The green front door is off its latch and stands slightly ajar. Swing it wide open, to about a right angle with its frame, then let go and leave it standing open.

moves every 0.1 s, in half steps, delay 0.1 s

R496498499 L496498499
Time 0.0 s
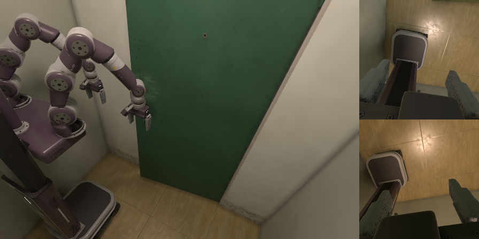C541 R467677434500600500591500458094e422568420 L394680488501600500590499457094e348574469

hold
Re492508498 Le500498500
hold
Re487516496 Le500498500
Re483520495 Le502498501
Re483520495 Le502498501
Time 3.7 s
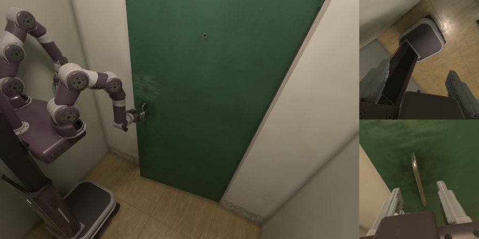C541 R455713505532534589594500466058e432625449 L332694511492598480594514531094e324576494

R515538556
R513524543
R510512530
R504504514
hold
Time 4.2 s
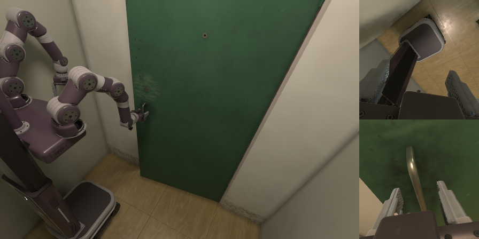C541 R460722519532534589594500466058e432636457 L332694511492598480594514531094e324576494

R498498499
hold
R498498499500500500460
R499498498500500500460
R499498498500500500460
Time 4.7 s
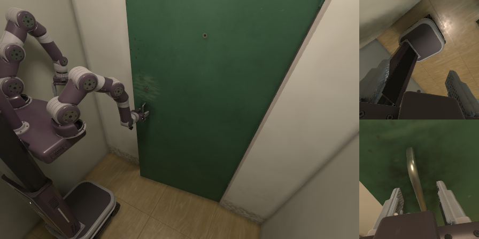C541 R460723520532534588594500466041e431636457 L332694511492598480594514531094e324576494

R499498498500500500474
hold
hold
R496498499
R493498488
R490498476500498500500
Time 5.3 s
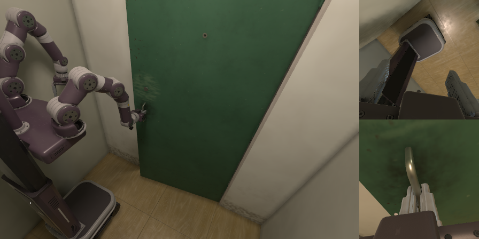C541 R460723519532534588594500466010e432636457 L332694511492598480594514531094e324576494

R487498459500496500500
R484498448500496500500
R483498437502496501500
R484498433502496501500 L497498497
R486498434500496500500
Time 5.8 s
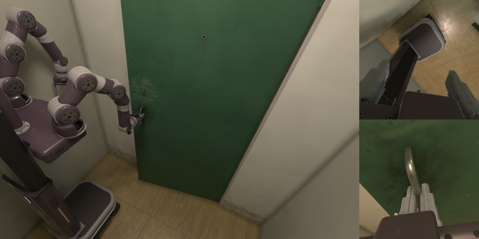C541 R457723507528534590595499470010e435635451 L332694511492598480594514531094e324576494

R488498440499496502500
R491498450500496500500
R494498457502496501500
R495498467
R496496476
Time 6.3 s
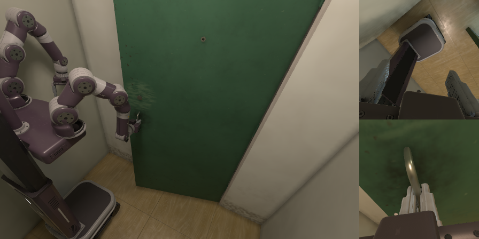C541 R455723492524534591597499474010e440635440 L332694511492598480594514531094e324576494

R497496487
hold
hold
hold
R498498499500498500526
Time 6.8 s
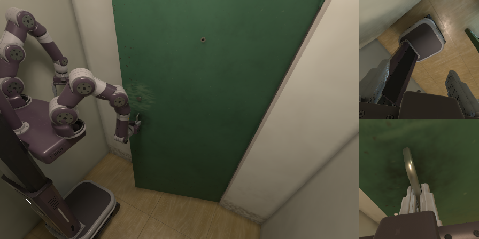C541 R454723489525534591597499474010e441635437 L332694511492598480594514531094e324576495

hold
hold
hold
R496492484
R495484459
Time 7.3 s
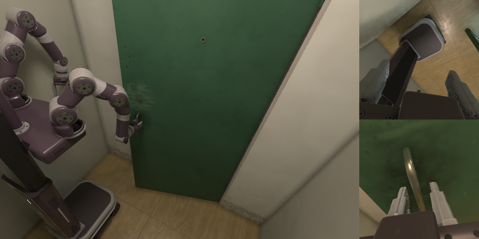C541 R454723489524534591597499475036e442635437 L332694511492598480594514531094e324576495

R482478447495502503500
R460478451487506509500
R438480478478510512500
R421482515467514515500
R415474536461518512500
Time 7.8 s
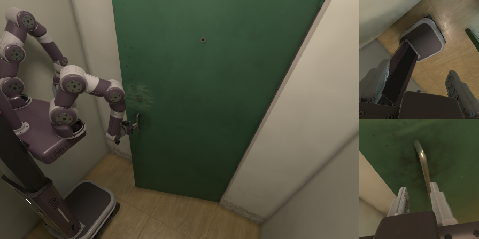C541 R445718480526547584595503469036e439625433 L332694511492598480594514531094e324576495

R416458541462522504500
R423440538472526496500
R430424534484530489500
R440414537498532485500
R449410542507532481500
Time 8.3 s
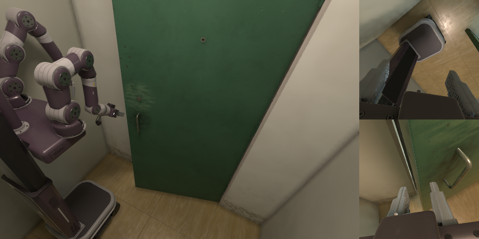C541 R423701491547564561583491445036e395595453 L331694511492598480594514531094e324576495

R461406551514532479500
R471406558519532478500
R482404564519532476500
R492402564517532476500
R503400563515534475500
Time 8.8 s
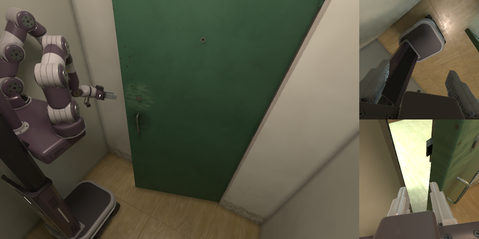C541 R416678505572546553564487424036e380587452 L331694511492598480594514531094e324576495

R512402562515536477500
R527404560512538479500
R542406556510540478500
R559410548508542479500
R572414539508544479500
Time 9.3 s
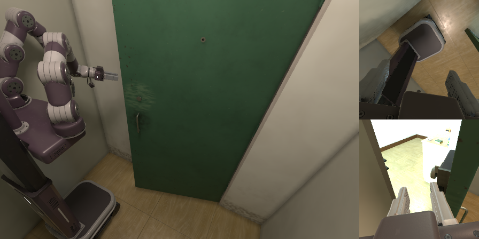C541 R421653521592526528532487406036e378587459 L331694511492598480594514531094e324576495

R583422523507544481500
R586430506507544481500
R578440489507542481500
R565452475504538485500
R547466474503528488500
